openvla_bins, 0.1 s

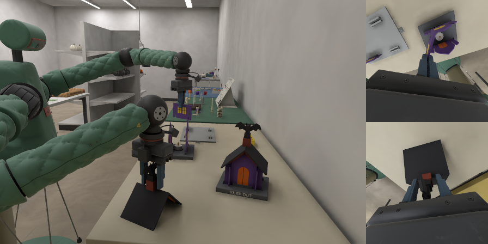R -88 173 733, -2 97 23, 86 13 -49, 44. L -8 -82 1237, -3 97 24, -62 17 -76, 3. Camera 435, 2 -97 -24

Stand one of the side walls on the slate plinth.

128 128 128 128 128 128 103 126 128 115 129 115 123 1
